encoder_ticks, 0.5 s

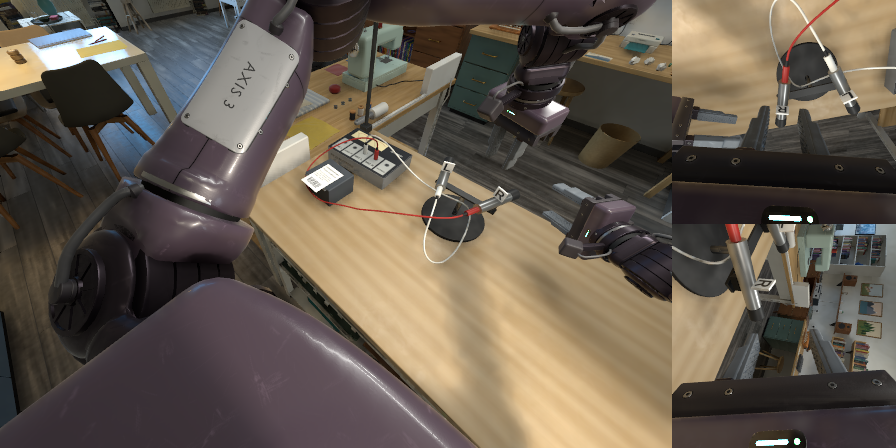R joints 44 33 -39 87 -35 -10 135, 697 -52 224, 68 67 -31, 13 31 94, 56. L joints 124 11 -120 64 -73 34 120, 631 84 312, 18 -8 -98, 40 92 0, 32. Torso joints 741. Base. Head 42 52. Camera 112 49 624, 45 41 -79, 67 -74 0
2550,2425,1603,3037,1655,1933,3588,56,3457,2173,681,2778,1221,2435,3411,32,741,0,0,2048,2526,2640

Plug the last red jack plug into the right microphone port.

2549,2429,1605,3043,1653,1933,3592,56,3464,2170,671,2780,1227,2446,3415,32,741,0,0,2048,2525,2640
